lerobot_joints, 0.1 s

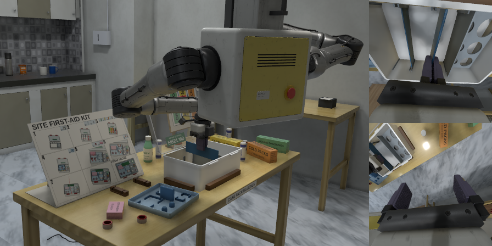R joints 143 83 -122 130 108 -102 48, 333 -389 438, 0 0 -100, 0 -100 0, 94. L joints 66 7 -97 106 65 -87 113, 349 -72 129, 0 0 -100, 21 -98 0, 2. Torso joints 407. Base. Camera -869 836 588, 81 -54 -23, -55 -83 3
{"right_j1.pos": 143.4, "right_j2.pos": 82.7, "right_j3.pos": -122.3, "right_j4.pos": 130.2, "right_j5.pos": 108.2, "right_j6.pos": -101.8, "right_j7.pos": 47.5, "right_grip.pos": 100, "left_j1.pos": 66.3, "left_j2.pos": 7.3, "left_j3.pos": -97.1, "left_j4.pos": 106.0, "left_j5.pos": 64.8, "left_j6.pos": -87.4, "left_j7.pos": 113.1, "left_grip.pos": 2, "t1.pos": 407.4, "forward.pos": 0.0, "left.pos": 0.0, "turn_left.pos": 0.0}

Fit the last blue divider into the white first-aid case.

{"right_j1.pos": 143.4, "right_j2.pos": 82.7, "right_j3.pos": -122.3, "right_j4.pos": 130.2, "right_j5.pos": 108.2, "right_j6.pos": -101.8, "right_j7.pos": 47.5, "right_grip.pos": 100, "left_j1.pos": 64.8, "left_j2.pos": 7.4, "left_j3.pos": -97.2, "left_j4.pos": 105.2, "left_j5.pos": 63.0, "left_j6.pos": -87.2, "left_j7.pos": 117.4, "left_grip.pos": 0, "t1.pos": 407.5, "forward.pos": -0.2, "left.pos": 0.0, "turn_left.pos": 0.0}
